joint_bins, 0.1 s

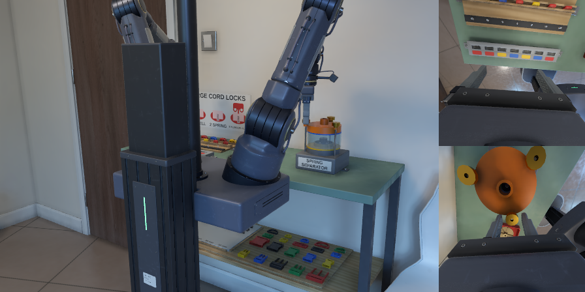R joints -12 22 7 103 -24 64 97, 426 -141 172, 0 0 -100, -92 -40 0, 41. L joints 11 0 -16 106 -19 66 -20, 332 415 197, 0 0 -100, 0 -100 0, 110. Torso joints 479. Base. Camera -914 -741 442, 78 57 -24, 58 -81 -2

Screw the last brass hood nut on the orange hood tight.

126 124 129 123 130 137 125 96 128 128 128 128 128 128 128 255 128 128 128 128
